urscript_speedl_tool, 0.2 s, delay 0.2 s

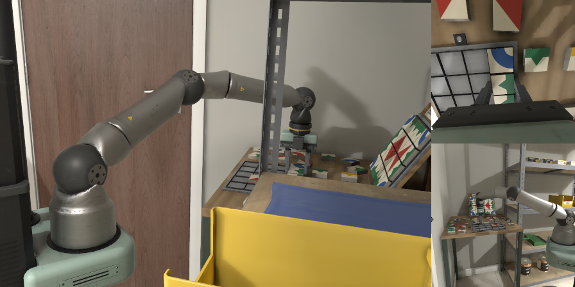R 270 421 1253, 0 100 0, 96 0 -27, 47. Base. Camera 443, 1 27 96, 100 -3 0

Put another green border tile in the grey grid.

speedl(in_tool([-0.001, -0.001, -0.003, 0.00, 0.00, 0.00]), a=5)
rq_move(111)
set_base([0.000, 0.000, 0.00])
